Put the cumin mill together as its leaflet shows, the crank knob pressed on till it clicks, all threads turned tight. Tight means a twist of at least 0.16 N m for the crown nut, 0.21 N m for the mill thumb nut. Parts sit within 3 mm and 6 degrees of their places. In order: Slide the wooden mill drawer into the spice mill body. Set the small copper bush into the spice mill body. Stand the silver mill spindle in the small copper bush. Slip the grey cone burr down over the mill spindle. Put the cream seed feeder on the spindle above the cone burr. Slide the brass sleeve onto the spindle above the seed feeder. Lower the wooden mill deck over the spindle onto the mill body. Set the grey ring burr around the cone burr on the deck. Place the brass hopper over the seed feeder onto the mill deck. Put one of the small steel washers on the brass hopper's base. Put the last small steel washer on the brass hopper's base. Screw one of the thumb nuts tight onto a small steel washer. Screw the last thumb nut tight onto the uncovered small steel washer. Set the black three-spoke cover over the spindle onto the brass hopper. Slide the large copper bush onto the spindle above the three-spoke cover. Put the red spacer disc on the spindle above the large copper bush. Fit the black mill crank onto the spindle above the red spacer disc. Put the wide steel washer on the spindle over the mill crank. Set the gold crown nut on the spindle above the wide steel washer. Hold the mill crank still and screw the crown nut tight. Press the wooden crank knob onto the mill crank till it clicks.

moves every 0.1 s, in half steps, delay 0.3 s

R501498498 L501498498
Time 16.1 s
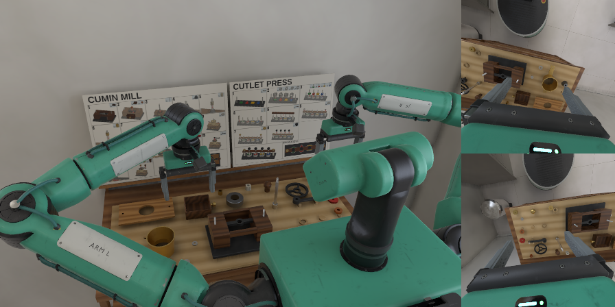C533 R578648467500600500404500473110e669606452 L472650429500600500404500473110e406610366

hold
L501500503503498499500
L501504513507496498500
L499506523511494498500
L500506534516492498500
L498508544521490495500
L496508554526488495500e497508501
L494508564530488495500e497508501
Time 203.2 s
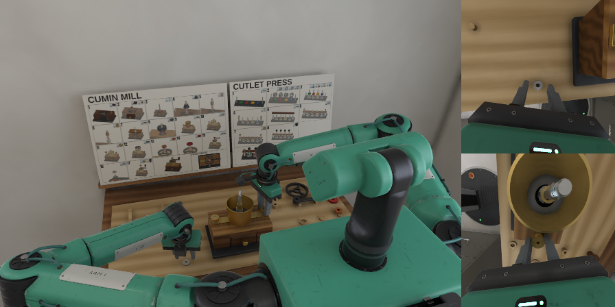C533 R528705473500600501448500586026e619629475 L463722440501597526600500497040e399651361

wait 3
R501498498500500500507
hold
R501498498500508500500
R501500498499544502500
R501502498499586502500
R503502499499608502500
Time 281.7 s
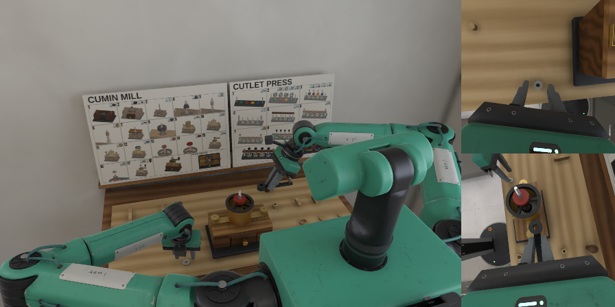C533 R528682478455589490477500597013e645632471 L463722440501597526600500497040e399651361

R485488483
R496498494
hold
hold
R503498497500502500500
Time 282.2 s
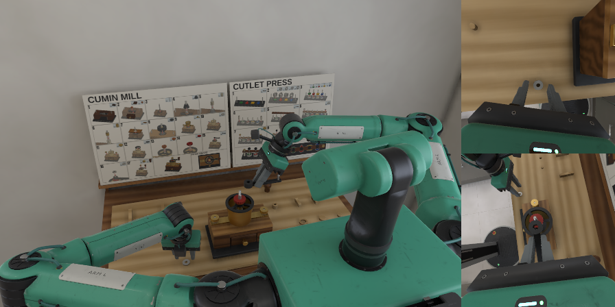C533 R520675472455589489477500597013e638627472 L463722440501597526600500497040e399651361

hold
hold
hold
hold
hold
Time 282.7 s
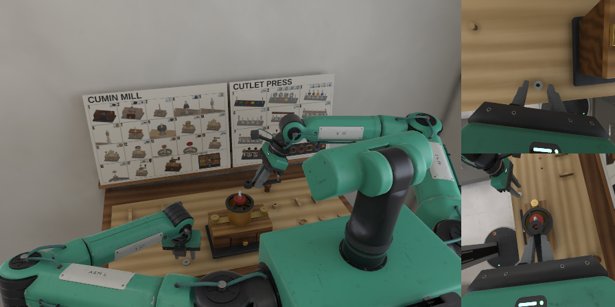C533 R520675472455588490477500597013e638627472 L463722440501597526600500497040e399651361

hold
R504498500
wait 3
R499498497
R495498496
R491498495
R491500495500498500500
R491500495
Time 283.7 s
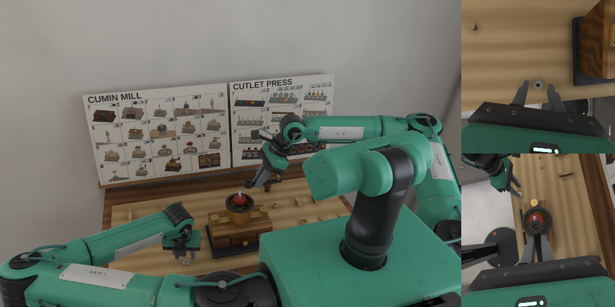C533 R520675472455588490477500597013e638628472 L463722440501597526600500497040e399651361

R491498495
R491498495
R491500495
R491500495
R493500495
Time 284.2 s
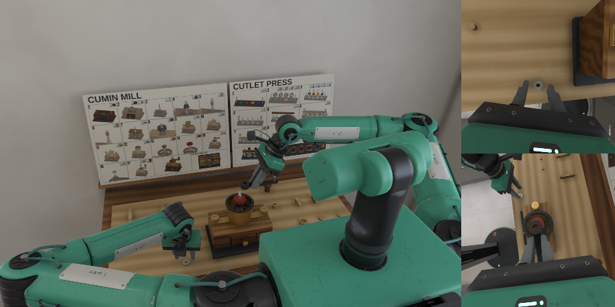C533 R516676471455589489477500597013e634628473 L463722440501597526600500497040e399651361

R493498497
R495502496
R499506497
R501508496
R503508499
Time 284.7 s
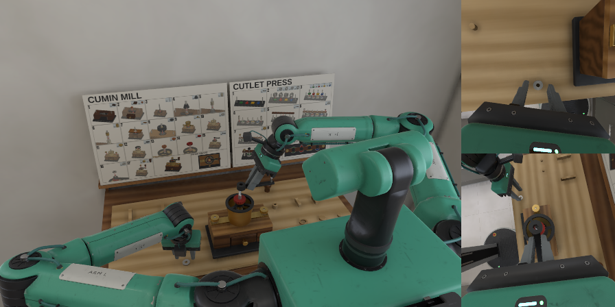C533 R514676470455589489477500597013e631628473 L463722440501597526600500497040e399651361

R503510499e497504501
R503510499e496500500
R503508499
R503508497
R503510497
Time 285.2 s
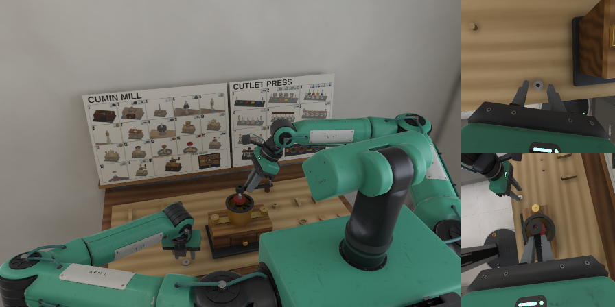C533 R513679470455589489477500597013e631628474 L463722440501597526600500497040e399651361

R503510499
R503510499
R503508499
R503508499
R503508499
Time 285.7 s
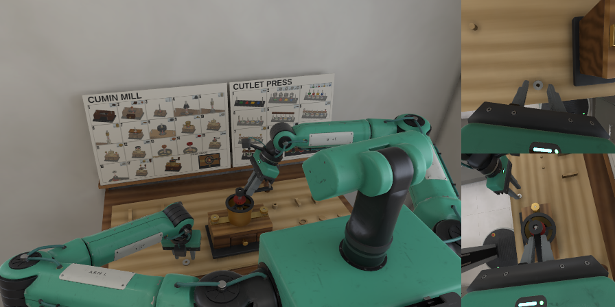C533 R513682470455589489477500597013e631630474 L463722440501597526600500497040e399651361

R503510499
R503510497
R503510497
R503506499
hold
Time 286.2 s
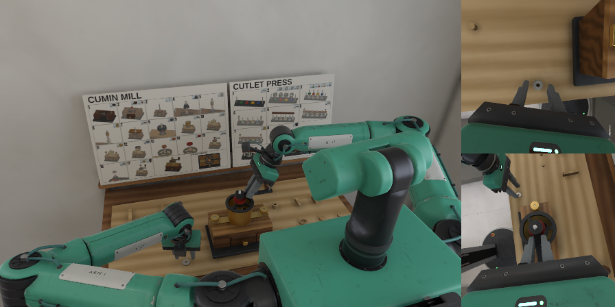C533 R513685470455589489477500597013e631631474 L463722440501597526600500497040e399651361

hold
R503500499500500500512
hold
hold
hold
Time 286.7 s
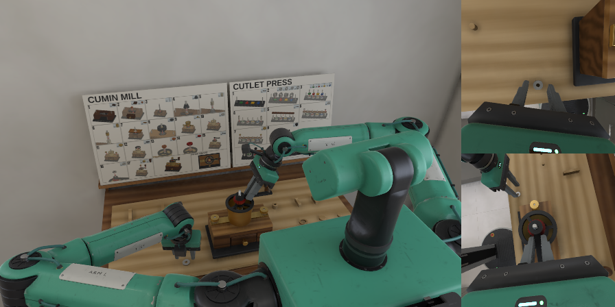C533 R513687470455588489477500597013e631632474 L463722440501597526600500497040e399651361

hold
L503506499
L504520500
R509486499 L504524500
R516468502 L503520499
R518440503501510496500 L503514497
R514420501501524492500 L503510497
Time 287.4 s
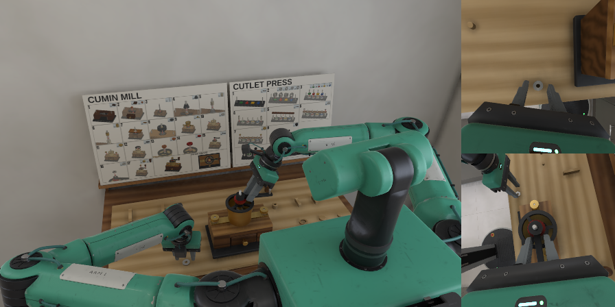C533 R513687470455588489477500597025e631632474 L463724440501597526600500497040e399651362

R537434497501536486500 L501506498
R575470495501546481521e541440477 L501502498500500500460
R601508494500548483500e563460475
R605528494499544485500e569482477
R604540493497538486500e566498479
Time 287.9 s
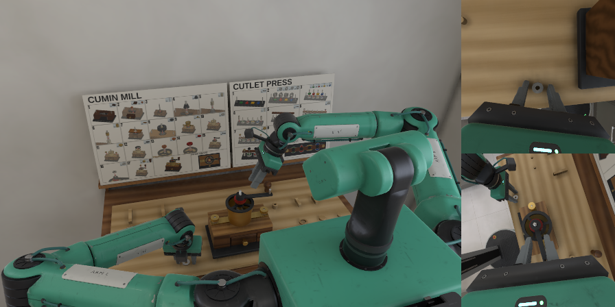C533 R518673471459591496492500600025e634621472 L463728440501596526600500496039e399653362

R602542492497536486500e564502478
R602542490497536486500e564506478
R603544489495538485500e563510477
R601542488492538486500e561514475
R601542490492536488500e565522472
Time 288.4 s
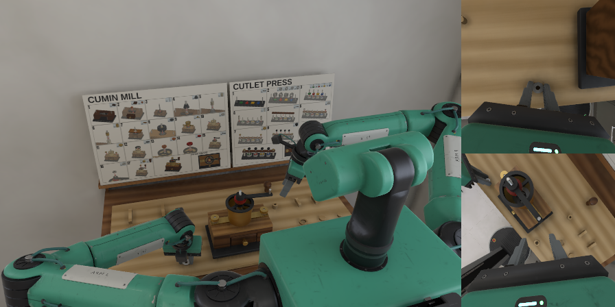C533 R547681469474596509534500594046e656617464 L463728440501597526600500497022e399653362

R599544489492536488500e563524471
R597552488492540488500e557526470
R583564490490540487500
R566580489488540487500
R540586492489538489500
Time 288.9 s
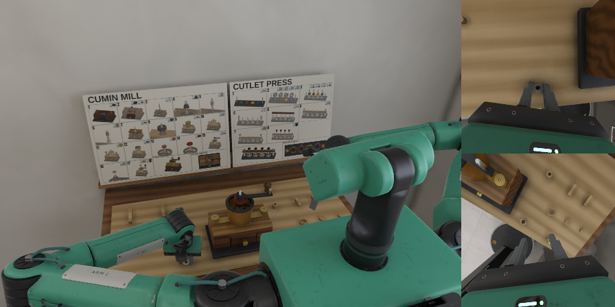C533 R574693466488599509564501577046e673622456 L463728440501597526600500497022e399653362

R517582496492532493500e485530518
R503564497493522495500
R499544497495514496500
R501522498
R501506498500502500500
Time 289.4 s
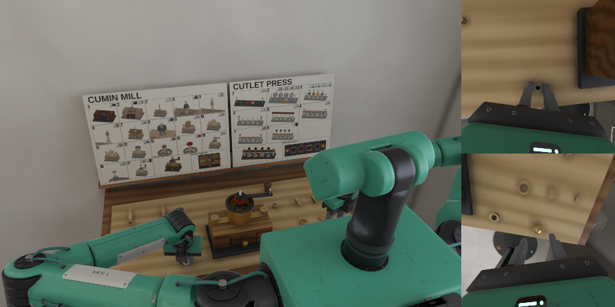C533 R586714464499600502586500552046e674631457 L464728440501597526600500497022e399653362

R501500498
hold
hold
hold
hold
